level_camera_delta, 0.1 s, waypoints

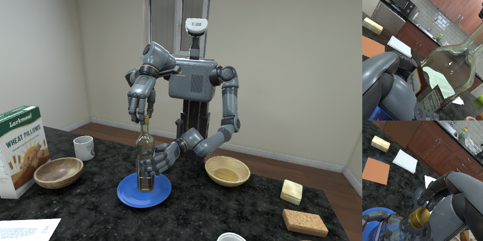R -110 222 597, 0 100 0, -34 0 -94, 41, tips 17 18 123, 26 75 124, 6 75 124, -13 40 67. L -111 385 599, -96 24 -12, -13 0 99, 55, tips 17 -11 123, 27 -82 125, 6 -84 124, -16 -85 121. Camera 1422, 2 36 93, 100 -6 0

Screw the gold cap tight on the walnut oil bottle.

R503500497499418499501t500500500i500501500m500499500r500500499 L501500499500500499486t504460489i501520497m499513497r495505500
